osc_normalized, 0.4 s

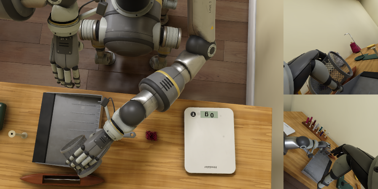R 523 -70 331, 0 0 -100, 100 0 0, 81, tips 13 -10 103, 18 89 104, 3 90 105, -11 90 102, -24 88 86. L 736 -78 135, 41 -58 -71, -64 37 -67, 78, tips 12 6 104, 18 -87 105, 3 -82 105, -10 -82 102, -23 -81 89. Camera 714 98 1022, -19 -1 -98, -9 100 1

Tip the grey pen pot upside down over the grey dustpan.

[0.000, 0.000, 0.000, 0.000, 0.000, 0.000, -1.00, 0.000, 0.000, 0.000, 0.000, 0.000, 0.000, 0.000, 0.000, 0.000, 0.000, 0.000, 0.000, 0.000, 0.000, 0.000, 0.026, -0.001, -0.028, 0.438, -0.505, -0.123, -0.56, 0.000, 0.000, 0.000, 0.000, 0.000, 0.000, 0.000, 0.000, 0.000, 0.000, 0.000, 0.000, 0.000, 0.000, 0.000]
